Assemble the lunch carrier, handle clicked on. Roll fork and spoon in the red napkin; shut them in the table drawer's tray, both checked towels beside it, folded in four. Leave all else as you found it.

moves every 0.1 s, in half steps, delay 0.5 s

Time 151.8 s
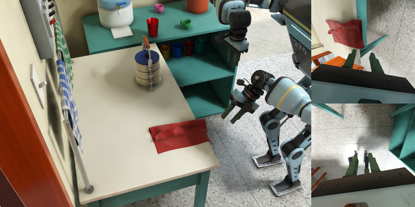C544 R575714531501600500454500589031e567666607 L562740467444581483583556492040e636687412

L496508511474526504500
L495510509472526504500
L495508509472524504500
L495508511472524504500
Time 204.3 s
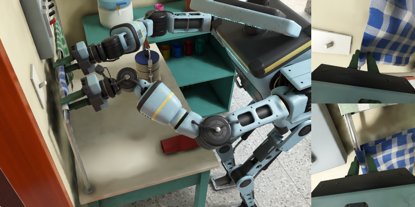C544 R400669466406521472520598506023e489670547 L418668418406521472520598506022e534684402

L500504500500500500497
R500506500501500498497
hold
L500506500501500498496
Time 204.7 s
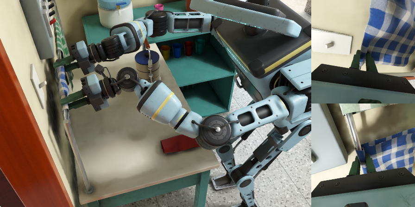C544 R400668466406520472520598506017e489670547 L418668418406520472519598506017e534684402

R500506500500500500496 L500506500501500498509
R500506500500500500509
hold
hold
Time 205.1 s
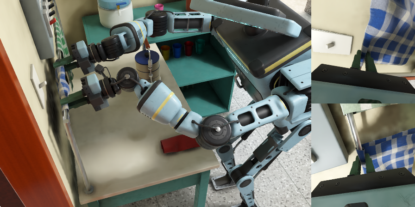C544 R400668466406520472519598506015e489670547 L418668418406520472519598506014e534684402

hold
hold
hold
hold
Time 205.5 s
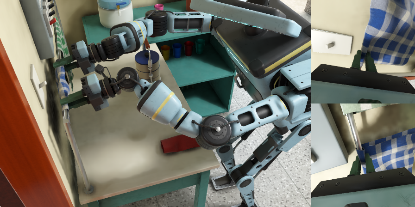C544 R400668466406520472519598506015e489670547 L418668418406520472519598506014e534684402

hold
R500510500501500498510
hold
R500506500
R500506500500500500497
hold
R502508501
R504508501
R506506502
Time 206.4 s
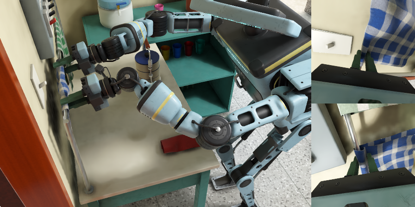C544 R400669466406521472520598506025e489671547 L418668418406520472519598506014e534684402

R508506502
R511506504
R511506504
R511506504
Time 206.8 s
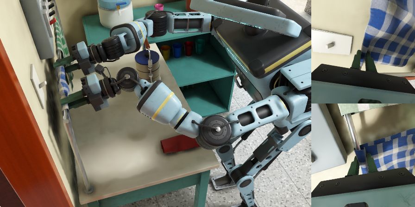C544 R400669466406520472519598506023e489671547 L418668418406520472519598506014e534684402

R511506504
R514506502
R510506501
R508506502
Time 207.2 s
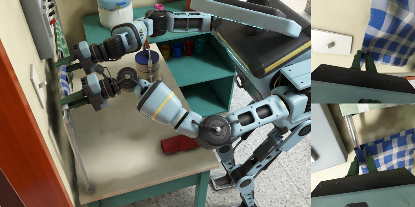C544 R402669467406520472519598506023e489671549 L418668418406520472519598506014e534684402

hold
hold
hold
hold
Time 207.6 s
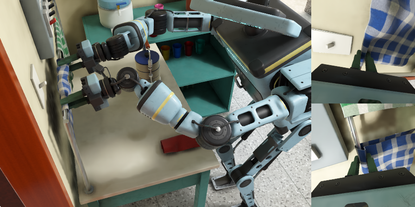C544 R404668468406520472519598506023e489671551 L418668418406520472519598506014e534684402

hold
hold
hold
hold
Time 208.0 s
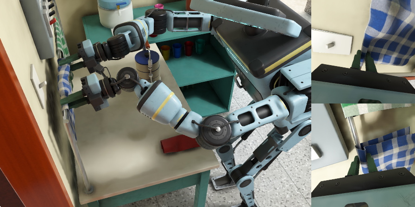C544 R405668468406520472519598506023e489671552 L418668418406520472519598506014e534684402

hold
hold
hold
hold
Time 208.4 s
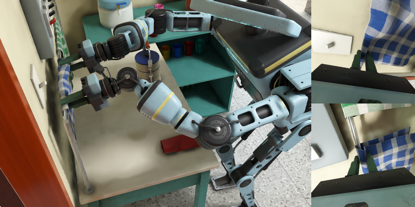C544 R405668468406520472519598506023e489671552 L418668418406520472519598506014e534684402

hold
hold
hold
hold
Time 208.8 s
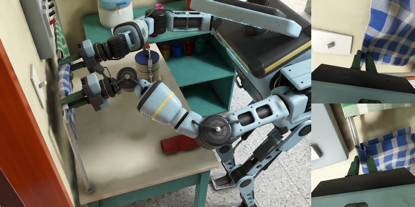C544 R405668468406520472519598506023e489671552 L418668418406520472519598506014e534684402

hold
hold
hold
R500508500501500498520
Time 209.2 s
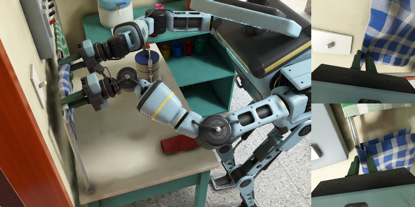C544 R405668468406520472519598506023e489671552 L418668418406520472519598506014e534684402

R500506500
R500498500
R502492501
R504492501
R510494503
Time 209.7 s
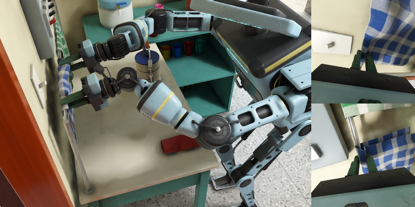C544 R405668468406520471519598506023e489671552 L418668418406520472519598506014e534684402

R515496505
R519496506
R519496506
R517496505
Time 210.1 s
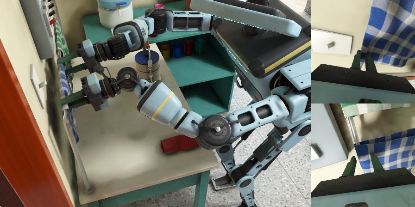C544 R405668468406521472520598506043e489670552 L418668418406520472519598506014e534684402

R513496504
R508498502
hold
hold
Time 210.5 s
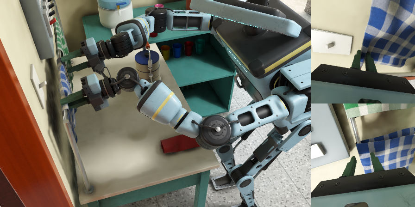C544 R409667469406521472520598506043e489670554 L418668418406520472519598506014e534684402

hold
hold
hold
hold
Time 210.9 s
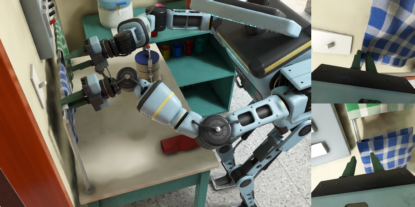C544 R411666470406521472520598506043e489670556 L418668418406520472519598506014e534684402

hold
R496502499500500500497
R492502498500500500496
R487502496
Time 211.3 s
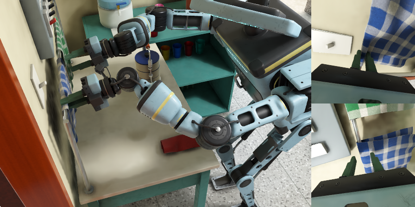C544 R411666470406521472520598506043e489670556 L418668418406520472519598506014e534684402

R483502495500500500497
R483504495
R481504494
R481504494
R483504495
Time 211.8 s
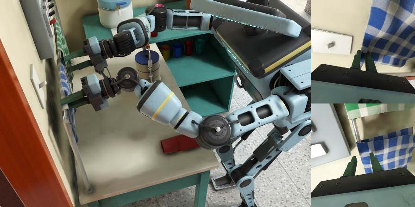C544 R410666469406521472520598506039e489670555 L418668418406520472519598506014e534684402

R487502496
R490502499
R494500498
hold
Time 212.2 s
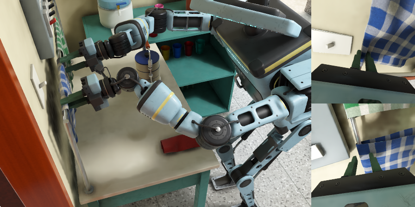C544 R406667468406521472520598506036e489670553 L418668418406520472519598506014e534684402

hold
R500500500500500500497
hold
R500500500500500500497
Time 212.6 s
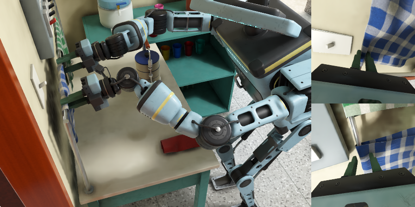C544 R403667468406521472520598506036e489670551 L418668418406520472519598506014e534684402

hold
R498500499500500500497
hold
R500502500500500500497
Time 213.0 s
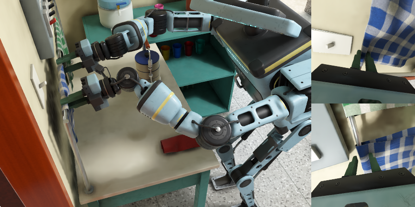C544 R403667468406521472520598506033e489670550 L418668418406520472519598506014e534684402

hold
R500500500501500498497
R500500500
R500500500500500500497
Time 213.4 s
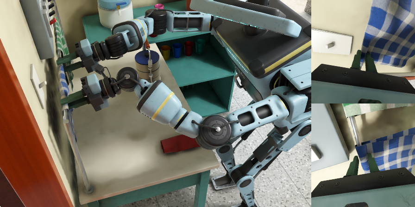C544 R403667468406521472520598506027e489670550 L418668418406520472519598506014e534684402

hold
R498500499500500500497
hold
R500502500500500500497
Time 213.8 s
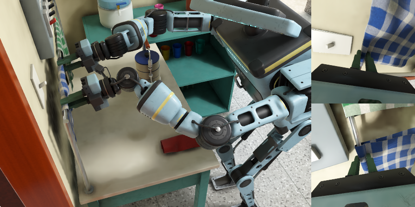C544 R403667468407521472520598506021e489670550 L418668418406520472519598506014e534684402

hold
R500502500
hold
hold
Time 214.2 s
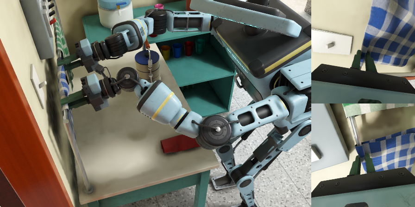C544 R403667468406521472520598506016e489670550 L418668418406520472519598506014e534684402

L500504500
hold
L500502500
hold
R502502501
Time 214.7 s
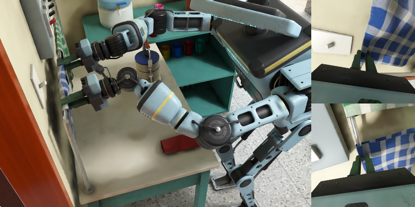C544 R403667468406521472520598506014e489670550 L418668418406520472519598506014e534684402

R504500501 L504500501
R506500502e500490506 L506500502
R510500503e499492504 L508500502
R510500503 L508500502
R508500502 L508500502
R508500502 L508500502
R508500502
L506500502
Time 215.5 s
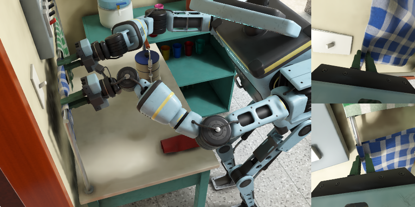C544 R403667468406521472520598506014e489669551 L418668418406521472520598506014e534684401

R506500502 L506500502
R508500502 L506500502
R508500502 L506500502
R508500502 L506500502
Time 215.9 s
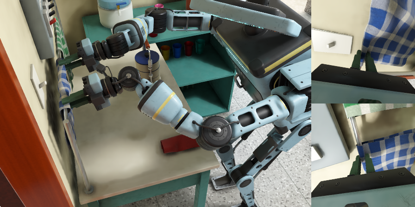C544 R404667468406521472520598506014e489669552 L419667418406521472520598506014e534684401

L506500502
R502500501 L504500501502500501509
R502500501
R504498501 L502498501500500500509
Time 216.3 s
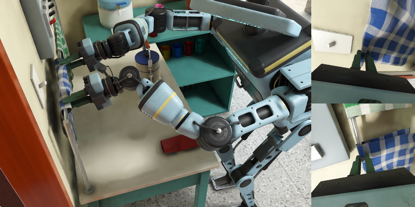C544 R405667468406521472520598506014e489669552 L420667419406521472520598506014e534684400

R504498501 L504498501
R504500501 L504500501500500500509
R504500501500500500497 L504500501
R504500501500500500496 L504500501500500500509
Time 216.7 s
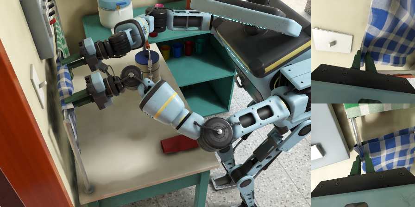C544 R406667469406521472520598506013e489669553 L421667419406521472520598506013e535685400

R503500503 L504498501
R503500503 L504498501
R506498502 L506498502
R504498501500500500496
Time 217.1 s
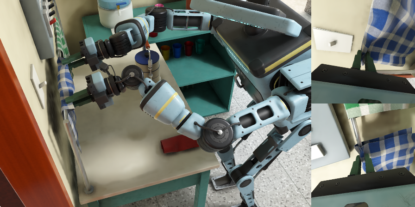C544 R407666469406521472520598506013e489669553 L421667419406521472520598507012e535685399

R502500501500500500509
R500500500500500500497
R500500500500500500497
hold
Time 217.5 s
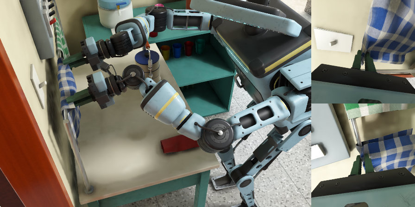C544 R408666469406521472520598506011e489669554 L422667419406521472520598506012e535685399

hold
hold
hold
hold
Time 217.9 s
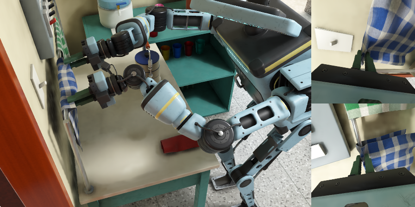C544 R408666469406521472520598506012e489669555 L423667419406521472520598507012e535685399

hold
hold
hold
hold
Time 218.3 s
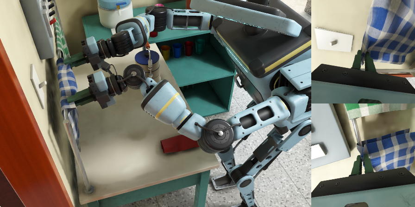C544 R408666469406521472520598506009e489669555 L423667419406521472520598507012e535685399

hold
hold
hold
hold
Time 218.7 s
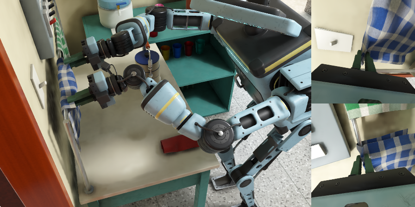C544 R408666469406521472520598506011e489669555 L423667419406521472520598507012e535685399

hold
hold
hold
hold
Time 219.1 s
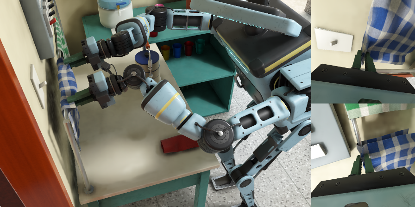C544 R408666469406521472520598506011e489669554 L423667419406521472520598507012e535685399

hold
hold
hold
hold
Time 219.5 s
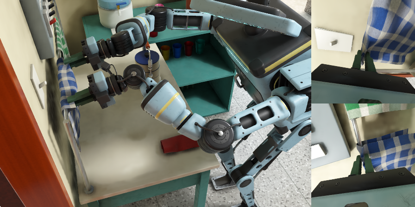C544 R408666469406521472520598506011e489669554 L423667419406521472520598507012e535685399

hold
hold
hold
hold
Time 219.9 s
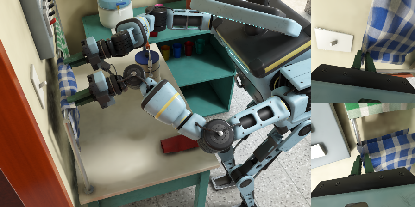C544 R408666469406521472520598506011e489669554 L423667419406521472520598507012e535685399

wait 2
R500500500500500500497 L500500500500500500505
hold
L500500500500500500505
hold
L500500500500500500505
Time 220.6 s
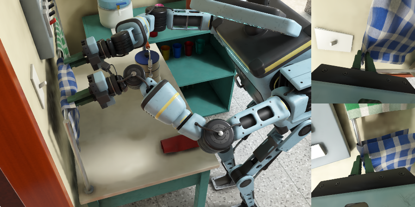C544 R408666469406521472520598506011e489669554 L423667419406521472520598507012e535685399

hold
L500504500501500498505
hold
hold
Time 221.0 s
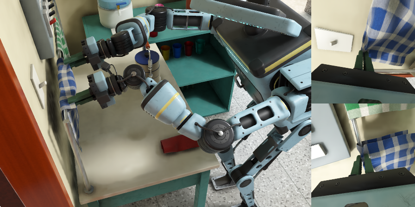C544 R408666469406521472520598506010e489669554 L423667419406521472520598507004e535685399

hold
hold
hold
hold
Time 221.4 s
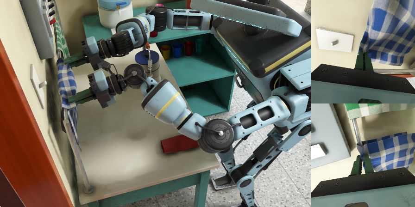C544 R408666469406521472520598506010e489669555 L423666420406521472520598507002e535685399

hold
hold
hold
hold
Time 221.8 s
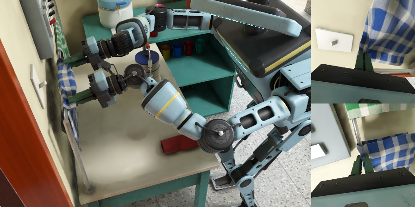C544 R408666469406521472520598506010e489669554 L423666420406521472520598507002e535685399

hold
hold
hold
hold
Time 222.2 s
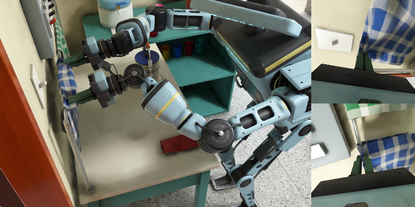C544 R408666469406521472520598506010e489669554 L423666420406521472520598507002e535685399

R502500501 L500502500
R504500501 L502500501
R506500502 L506500502
R510498503 L508498502
R511498504 L510498503
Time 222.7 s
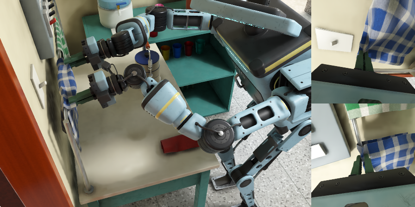C544 R408666469406521472520598506010e489669554 L423666420406521472520598507002e535685399

R511498504 L511496504
R510498503 L511498504
R510496503 L510498503
R511498504 L510498503
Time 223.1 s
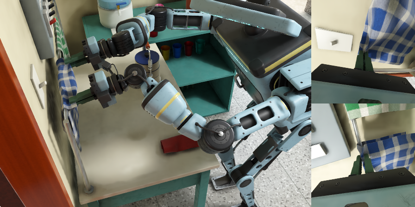C544 R409666470406521472520598506010e489669555 L424666420406521472520598507002e535686398

R511498504 L511498504
R510498503 L511498504
R510498503 L511496504
R511498504 L510498503
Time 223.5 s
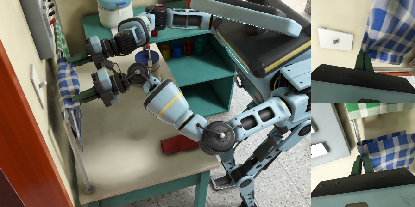C544 R412666470406521471520598506010e489669557 L426666421406521472520598507002e536686397

R511498504 L510498503e502496492
R510498503 L510498503e502494492
R506498502 L508498502
hold
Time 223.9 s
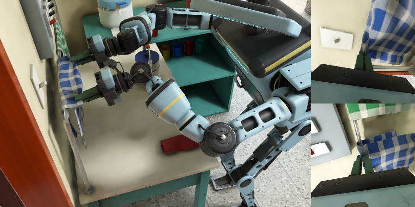C544 R414665471406521472520598506010e489669558 L429665421406521472520598507002e537687396

hold
hold
hold
hold
